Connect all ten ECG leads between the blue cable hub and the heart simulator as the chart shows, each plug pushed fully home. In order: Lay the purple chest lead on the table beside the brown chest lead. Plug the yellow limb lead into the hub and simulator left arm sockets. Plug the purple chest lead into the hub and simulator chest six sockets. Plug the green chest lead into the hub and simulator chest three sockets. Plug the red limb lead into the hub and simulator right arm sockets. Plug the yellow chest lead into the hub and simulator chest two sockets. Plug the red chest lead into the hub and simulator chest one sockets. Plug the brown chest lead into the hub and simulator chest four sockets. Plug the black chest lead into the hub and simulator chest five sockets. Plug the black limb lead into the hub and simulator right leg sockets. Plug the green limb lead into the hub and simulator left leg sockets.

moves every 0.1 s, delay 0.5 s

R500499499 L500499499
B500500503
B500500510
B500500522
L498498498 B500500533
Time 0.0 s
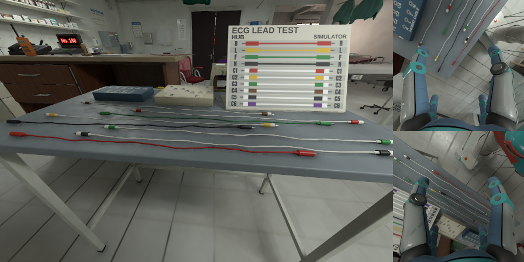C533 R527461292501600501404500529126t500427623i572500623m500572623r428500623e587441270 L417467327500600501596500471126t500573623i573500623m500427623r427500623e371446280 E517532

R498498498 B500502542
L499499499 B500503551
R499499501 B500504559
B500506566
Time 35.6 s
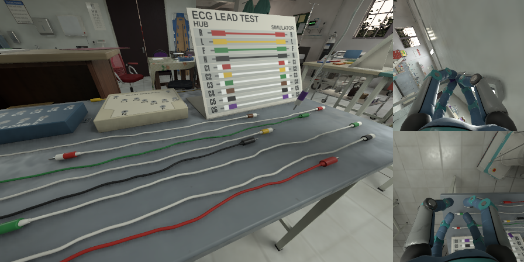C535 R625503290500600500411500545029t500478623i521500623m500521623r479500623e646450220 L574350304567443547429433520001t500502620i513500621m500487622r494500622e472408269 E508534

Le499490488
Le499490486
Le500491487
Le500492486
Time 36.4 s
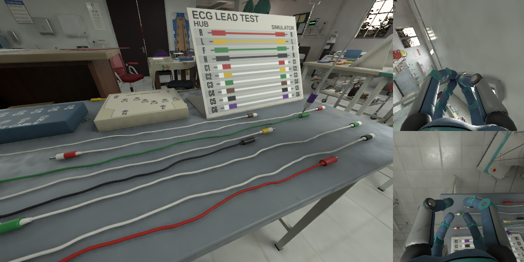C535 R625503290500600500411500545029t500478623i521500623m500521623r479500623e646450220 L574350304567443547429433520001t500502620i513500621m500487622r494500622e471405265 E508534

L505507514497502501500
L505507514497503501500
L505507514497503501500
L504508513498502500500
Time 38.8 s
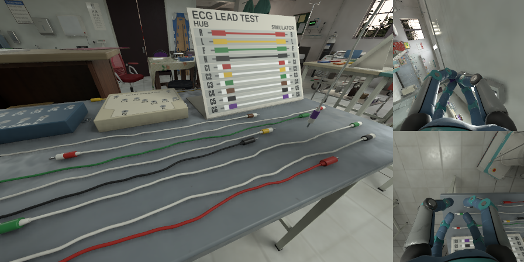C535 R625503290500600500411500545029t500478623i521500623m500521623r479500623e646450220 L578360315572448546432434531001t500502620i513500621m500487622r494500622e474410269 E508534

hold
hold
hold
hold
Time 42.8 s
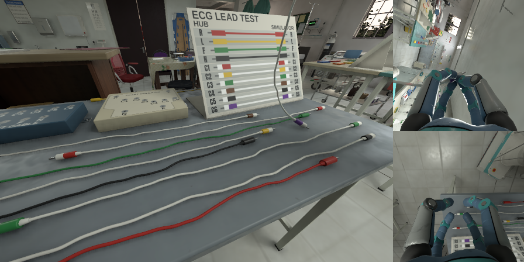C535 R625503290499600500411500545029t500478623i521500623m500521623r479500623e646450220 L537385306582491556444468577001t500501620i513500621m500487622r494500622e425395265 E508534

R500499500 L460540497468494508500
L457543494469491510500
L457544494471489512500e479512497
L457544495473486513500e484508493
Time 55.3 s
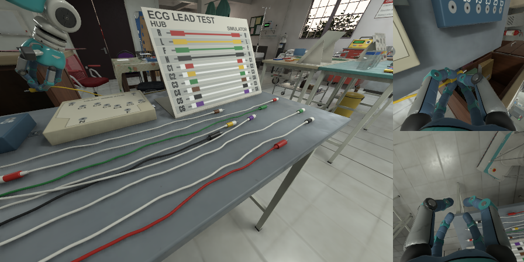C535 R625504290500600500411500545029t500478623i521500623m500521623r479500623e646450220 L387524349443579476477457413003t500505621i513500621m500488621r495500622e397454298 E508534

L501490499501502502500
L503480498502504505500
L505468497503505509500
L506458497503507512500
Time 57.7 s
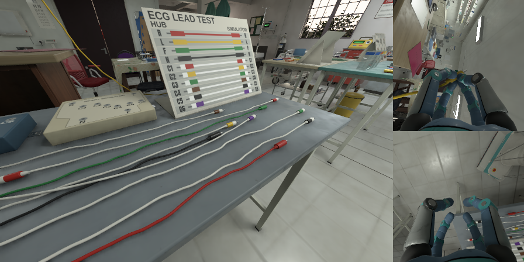C535 R625504290500600500411500545029t500478623i521500623m500521623r479500623e646450220 L401426350409487538472453416003t500505621i513500621m500488621r495500622e405410277 E508534

L510443501504511511500t500475478i465500469m500534469r535500463e486504493
L511443501504511510500
L513443501503512509500
L516443500503512508500e499497495
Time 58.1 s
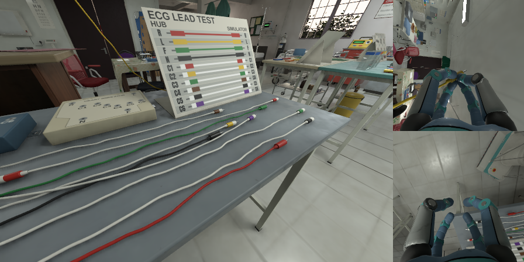C535 R625504290500600500411500545029t500478623i521500623m500521623r479500623e646450221 L405402351421466550468452418003t500505621i513500621m500488621r495500622e401407271 E508534

L518445496503512507500t500476479
L521448493502511506500
L528451487502512506500
L534455481502512505500t500478482i468500473m500532473r533500467
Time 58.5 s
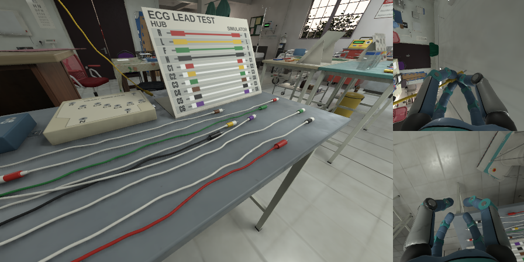C535 R625504290500600500411500545029t500478623i521500623m500521623r479500623e646450221 L410378353436451560463451421002t500504621i513500621m500488621r495500622e396408268 E508534

L538465475501512504500t500480485i471500477m500529477r531500472
L541474470501512504500t500483488i474500482m500525482r527500477
L543484466501512503500e502495493
L543491464501512503500e501499498
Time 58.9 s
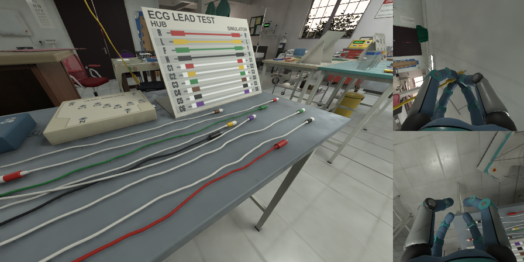C535 R625504290500600500411500545029t500478623i521500623m500521623r479500623e646450220 L419355352452443567455450426002t500503620i513500621m500488621r495500622e397406265 E508534

L543496464500511503500e501499499
L543499464500511502500m500525481e504498501
L544501464501512502500
L544505466501512503500
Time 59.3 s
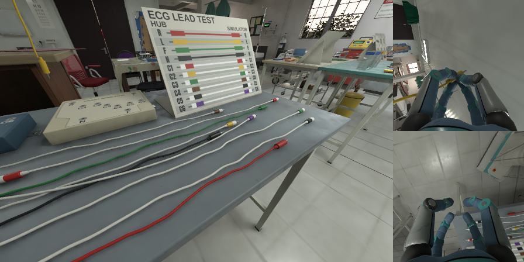C535 R625504290500600500411500545029t500478623i521500623m500521623r479500623e646450220 L435340342469439573446448434002t500503620i513500621m500488621r495500622e400401261 E508534

L541508468501511502500e509496501
L537510471500510502500e510499506
L534512476500509502500e509498505
L530512480501508502500
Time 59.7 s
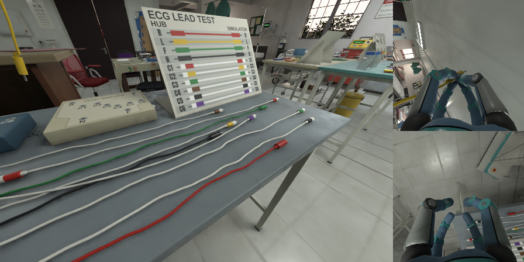C535 R625504290500600500411500545029t500478623i521500623m500521623r479500623e646450220 L454338326484438577438446443002t500504621i513500621m500488621r495500622e401401261 E508534

L525510482501507502500
L521509484500506502500
L517507488500505501500
L514505490501504501500
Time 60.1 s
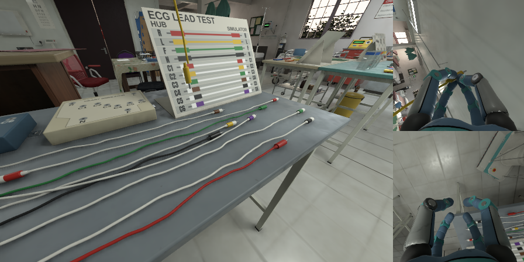C535 R625504290500600500411500545029t500478623i521500623m500521623r479500623e646450221 L472342313499437578431444454002t500504621i513500621m500488621r495500622e405399261 E508534

L510503493
L506501495500501501500
L503499496
hold
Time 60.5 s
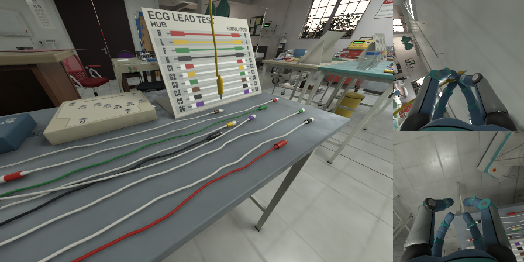C535 R625504290500600500411500545029t500478623i521500623m500521623r479500623e646450221 L484348305509437577428442461002t500504621i513500621m500488621r495500622e408398262 E508534

hold
hold
hold
hold
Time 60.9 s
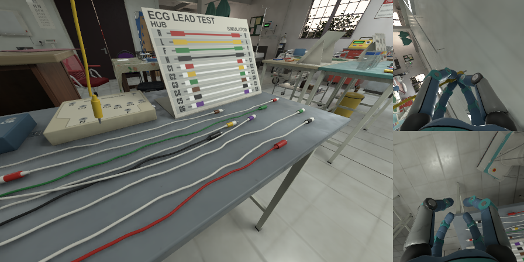C535 R625504290500600500411500545029t500478623i521500623m500521623r479500623e646450221 L488350302513436576427442464002t500504621i513500621m500488621r495500622e410397262 E508534

L501499500 B500500501
R499498500 B500500502
R499498502 L501498500500501500500 B500500504
R498498503500499500500 B500500507
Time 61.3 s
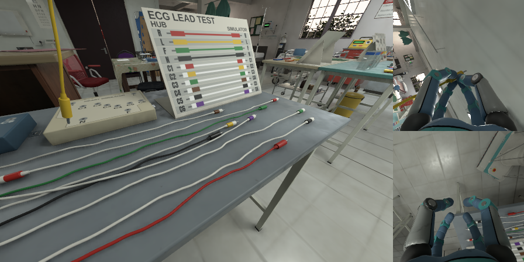C535 R625504290500600500411500545029t500478623i521500623m500521623r479500623e646450221 L489350302513437576428441464002t500504621i513500621m500488621r495500622e410397262 E508534

R497498503 L500498498 B500500508
R496499502500499500500 L502498497 B500500509
R497499501 L504499498501501500500 B500501510
R498499501 L504499500500502500500 B500501512
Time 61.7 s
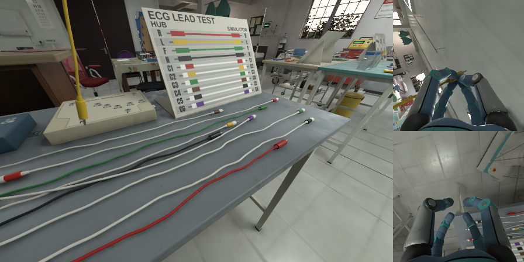C535 R625504290500600500411500545029t500478623i521500623m500521623r479500623e646450221 L489350302513437576428441464002t500504621i513500621m500488621r495500622e410397262 E508534

R498498501500499500500 L504499500500502500500 B499502513
R497498501 L505498499500502500500 B499502514
R497499501 L507498498500502500500 B500503515
R497499502 L507499500500503500500 B500503516
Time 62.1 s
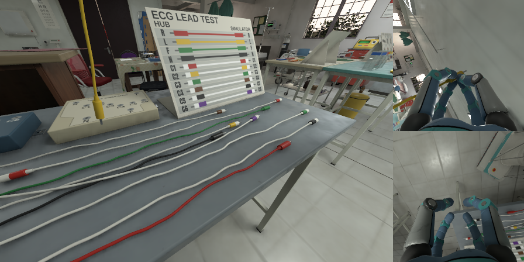C535 R624504292500600499410500544029t500478623i521500623m500521623r479500623e646450222 L489350302514437576427441464002t500504621i513500621m500488621r495500622e411397262 E508534

R498499502 L507499502500503500500 B500504517
R497498501501499500500 L507499500500503499500 B500504518
R497498501 L509498498500503500500 B500505519
R497499501 L510498499500503500500e505499500 B500506520
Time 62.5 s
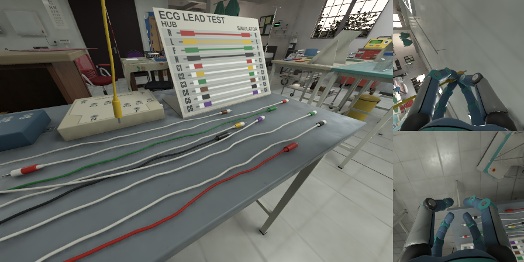C535 R623503292499600499410500543029t500478623i521500623m500521623r479500623e645450224 L492350302516436575426441466002t500504621i513500621m500488621r495500622e412397263 E508534

R497499502 L509499500501504500500e505499500 B499506521
L510499501501504500500 B499507521
R498498500 L511498499500504500500 B498508522
R497498500500499500500 L512498498500504500500 B498509521
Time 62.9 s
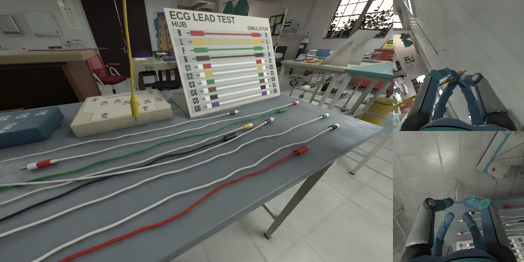C535 R622504294499600500409500542029t500478623i521500623m500521623r479500623e645451225 L495350303519436575425442470002t500504621i513500621m500488621r495500622e414397264 E508534

R497498500 L512498498500504500500 B498509524
R496499501 L511498498500505500500 B497510524
R497499501 L512499500500505500500 B497511524
R497498500 L513498498500504500500 B497512526
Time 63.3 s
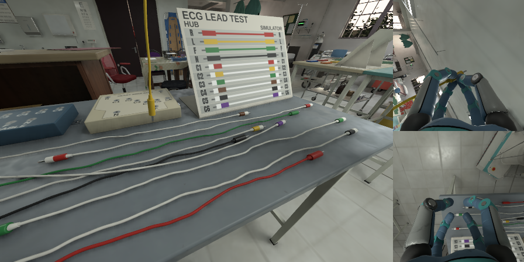C535 R621504295499600500409500542029t500478623i521500623m500521623r479500623e645451226 L499350303523436573423442473002t500504621i513500621m500488621r495500622e416397265 E508534

R497498501 L513498498500504500500 B497513525
L514499498500505500500 B497514526
R498498501 L513498497500505500500 B497515526
R497498500 L513499498500505500500 B497516525
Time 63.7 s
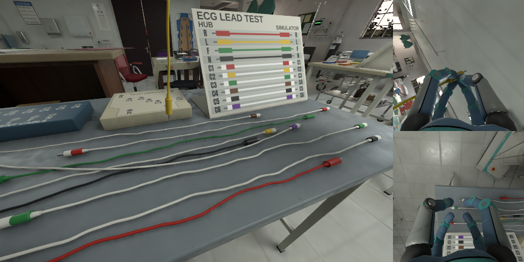C535 R619504295499600500409500541029t500478623i521500623m500521623r479500623e645451227 L505350303528436572422442479002t500504621i513500621m500488621r495500622e419397266 E508534

L514499497501505500500 B497516525
R498499499 L514498497500505500500 B496518524
R498499499 L514498496500506500500 B496519524
R497498498 L513498494500505500500 B496519527
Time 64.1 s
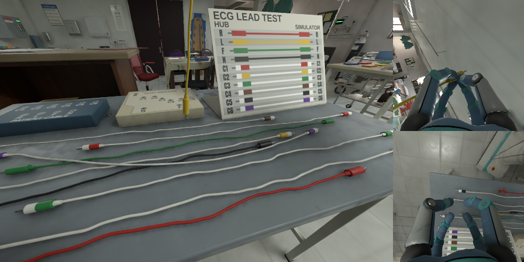C535 R618504296499600500409500541029t500478623i521500623m500521623r479500623e645452228 L511350302533436570420442484002t500504621i513500621m500488621r495500622e422398268 E508534

R496498500 L511498496500504500500e506499499 B496521525
R498499500 L513499497500505500500e507499499 B496522524
R499499499 L513498495501505500500 B496522523
R499498498 L513498495500505500500 B496523521
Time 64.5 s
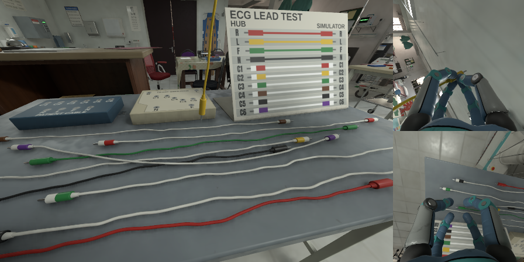C535 R617504296499600500409500541029t500478623i521500623m500521623r479500623e645452228 L517350302538436567419442490002t500504621i513500621m500488621r495500622e425398269 E508534

L513498494500505500500 B495524522
R499498498 L512498493500505500500 B495525521
R498498498 L511498494500504500500 B495526524
R496499500 L508499495500504500500 B496527522
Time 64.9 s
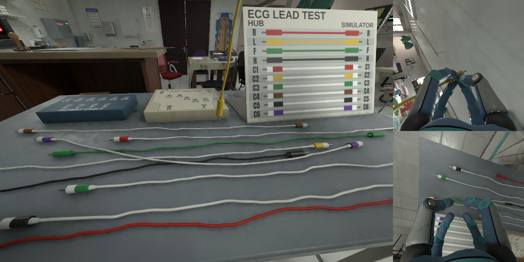C535 R616504296499600500409500541029t500478623i521500623m500521623r479500623e645452229 L522350300543436564419442496002t500504621i513500621m500488621r495500622e429398270 E508534

R498499500 L510499497500504500500 B496528520
R500499498500501500500 L511498495501504500500 B495528516
R503498494 L512498492501505500500 B495529517
R500497495 L509498490500504500500 B496529521
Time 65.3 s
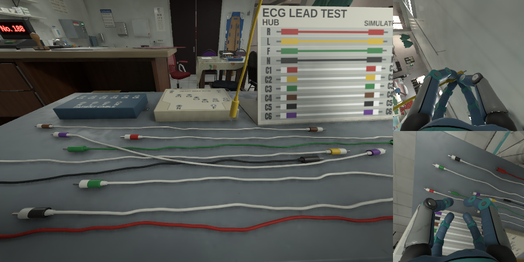C535 R616503295499600500409500541029t500478623i521500623m500521623r479500623e644452229 L528350298547437561419441502002t500504621i513500621m500488621r495500622e432398271 E508534

R496498501 L505499496500503500500 B496530519
R498499502 L507500500500503500500 B497531515
R501499497 L509498494500503500500 B497531517
L507497491500503500500 B497532511
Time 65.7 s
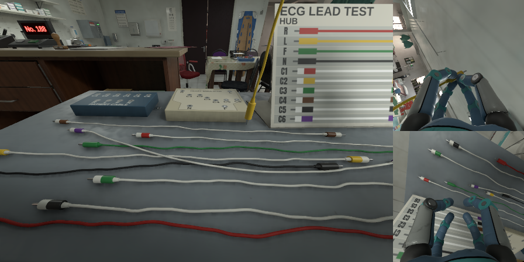C535 R615504295500600500409500542029t500478623i521500623m500521623r479500623e645451228 L533350296551437558419441507002t500504621i513500621m500488621r495500622e435398271 E508534

R501498494500501500500 L507498493500503500500 B497532511
L506498496 B498533513
L504499496500502500500 B498533512
R500499499 L503499496 B499534507
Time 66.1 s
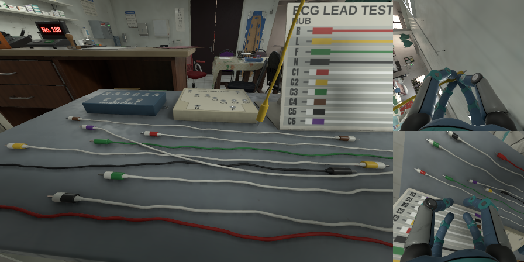C535 R615504295499600500409500542029t500478623i521500623m500521623r479500623e645451228 L536350295554437555420441511002t500504621i513500621m500488621r495500622e437399272 E508534

R501498496500501500500 L504499495500502500500 B499534507
R501499496 L504498496 B499534502
R503498494500502500500 L504498496500502500500 B499535501
R502498494
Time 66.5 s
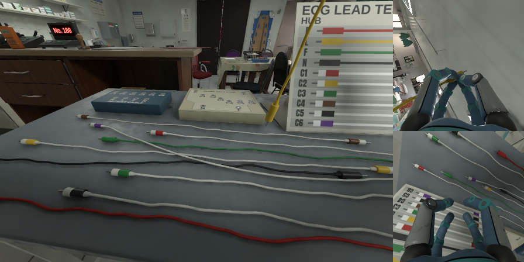C535 R615503293499600500410500543029t500478623i521500623m500521623r479500623e645451227 L539350292556437553420441514002t500504621i513500621m500488621r495500622e439399272 E508534

L501498499
hold
L500499499
R501498499
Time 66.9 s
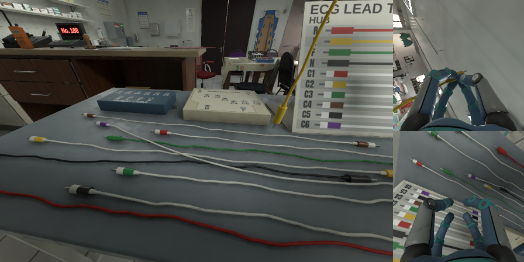C535 R615504293499600500410500544029t500478623i521500623m500521623r479500623e645451226 L541350291558437552421441517002t500504621i513500621m500488621r495500622e440399272 E508534

hold
hold
hold
B500500500
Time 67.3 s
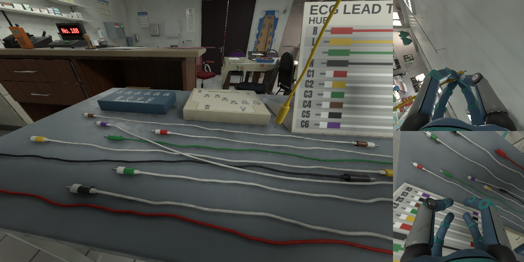C535 R616504291499600500411500545029t500478623i521500623m500521623r479500623e645451225 L542350291558437551421441518002t500504621i513500621m500488621r495500622e441400273 E508534

L500499499
R499496499
R500493499e501500500 Le499496502
R500489499e502498501 L500499498e499492503
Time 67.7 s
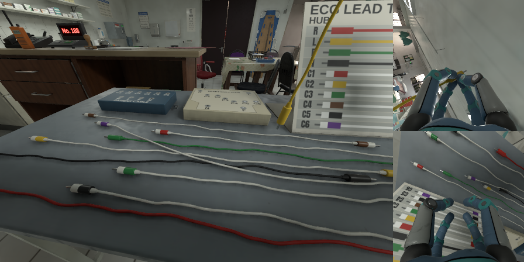C535 R616504291499600500411500545029t500478623i521500623m500521623r479500623e645451225 L542350291558437551421441518002t500504621i513500621m500488621r495500622e441400273 E508534

R500487500e501495501 Le498490504
R500485499e501492500 Le499490504
R500482499e501490500 Le499488505
R500480499e501488500 Le499486505
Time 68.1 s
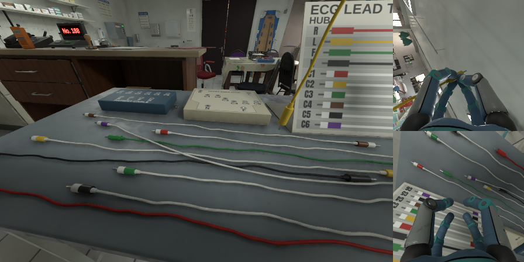C535 R616503291499600499411500545029t500478623i521500623m500521623r479500623e645451225 L542350291558437551421441518002t500504621i513500621m500488621r495500622e441400273 E508534

R500479499e501486501 L500499499e499485505
R500478499e500486501 Le500485505
R500477500e500486501 L500499499e500485506
R500478500e500485501 Le501485506
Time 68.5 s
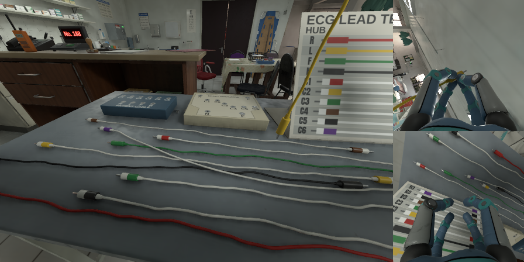C535 R616504291499600499411500545029t500478623i521500623m500521623r479500623e646454225 L542356291558437551421441518002t500504621i513500621m500488621r495500622e440401274 E508534

R500478499e500485501 Le501485506
R499479499e500485501 L500498499e502485505
R499481499e500487501 Le502486505
R500483499e500489501 Le502488505
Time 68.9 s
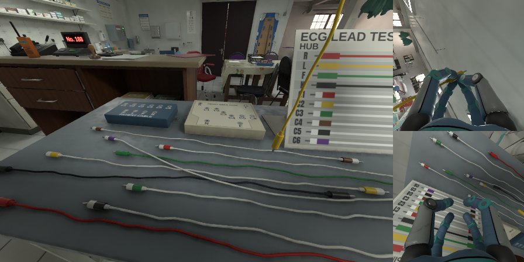C535 R616503291499600500411500545029t500478623i521500623m500521623r479500623e646457225 L542364291558437551421441518002t500504621i513500621m500488621r495500622e439403276 E508534

R500485499e500492501 L501498499e502490504
R500488500e500495501 Le502492502
R500491499
R500494499e500500501 Le500497501
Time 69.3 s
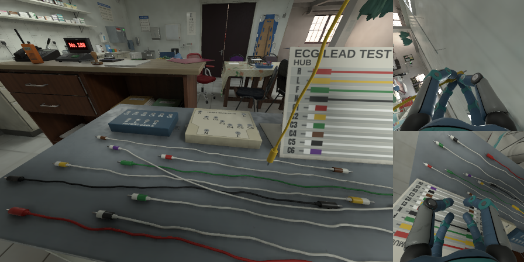C535 R616504291499600500411500545029t500478623i521500623m500521623r479500623e646459226 L542373291558437551421441518002t500504621i513500621m500488621r495500622e440406279 E508534

Re500501501
hold
hold
hold
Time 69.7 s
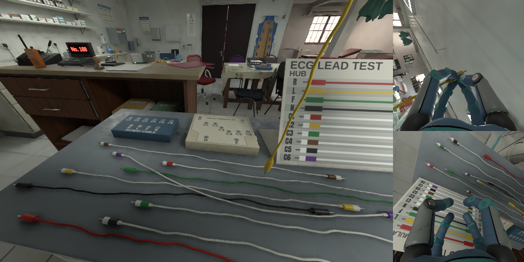C535 R616504292499600500411500545029t500478623i521500623m500521623r479500623e646462226 L542379291558437551421441518002t500504621i513500621m500488621r495500622e441407281 E508534

E499501
E487509
E469521
E457530
